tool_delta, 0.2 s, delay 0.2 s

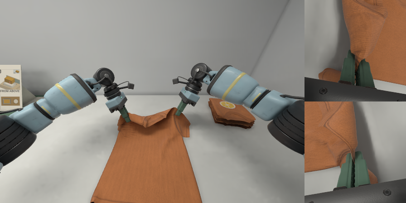R 128 314 404, -41 90 -16, 0 17 98, 2. L -114 324 369, 41 90 -17, -1 -19 -98, 4. Base. Head 0 31. Camera 1210, 0 52 85, 100 0 0

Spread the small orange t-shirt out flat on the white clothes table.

R501497498500500500498 L501503499500500500496 B500500500 E500499
